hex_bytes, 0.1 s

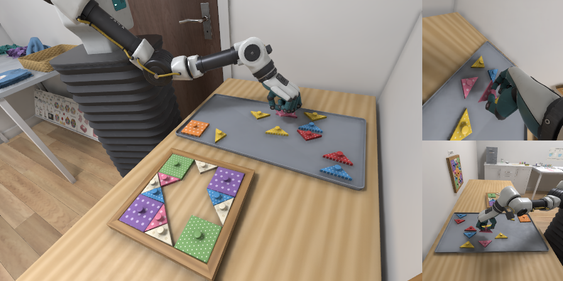R 195 391 563, 1 100 0, 89 -1 -45, 3, tips 18 33 106, 18 59 108, 7 44 70, -10 40 62, -21 40 56. Base. Camera 440, -7 65 76, 99 11 0

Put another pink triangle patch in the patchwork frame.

7377C37B380A8058E8FCF800800800800800800800800800800800800800800800800800800
